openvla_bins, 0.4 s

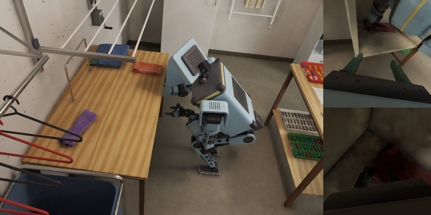R -257 -57 2260, -72 52 47, -46 -85 23, 44. L 61 25 2176, -78 -11 62, 57 -52 63, 80. Base. Camera 1994, 6 -72 -69

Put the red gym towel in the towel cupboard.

128 129 128 129 127 127 103 128 128 128 128 128 128 185 128 128 128
